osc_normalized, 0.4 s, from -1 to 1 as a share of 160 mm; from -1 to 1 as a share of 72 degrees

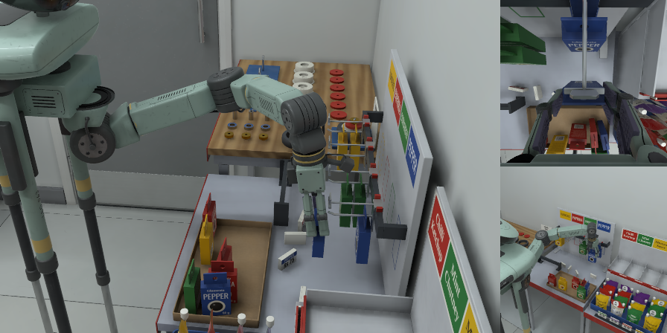R 793 -215 225, 17 0 -99, 1 -100 0, 63. Base. Camera 767 -1146 918, -11 85 -52, 99 12 0

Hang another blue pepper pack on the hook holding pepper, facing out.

[0.142, -0.002, -0.028, 0.000, 0.000, 0.000, 0.01, 0.000, 0.000, 0.000]
